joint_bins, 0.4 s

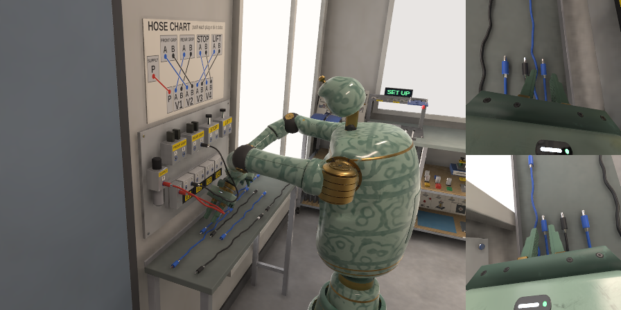R joints 105 23 -129 78 -135 102 -66, 574 -310 53, 7 -63 -78, -100 -6 -5, 21. L joints 103 -9 -128 65 -130 107 -62, 563 80 55, 24 60 -76, 96 -26 10, 27. Torso joints 282. Base. Camera -47 1267 773, 38 -87 -32, -91 -41 3

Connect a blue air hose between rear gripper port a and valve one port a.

125 128 128 124 128 127 128 49 125 128 127 121 128 125 125 63 128 128 128 128
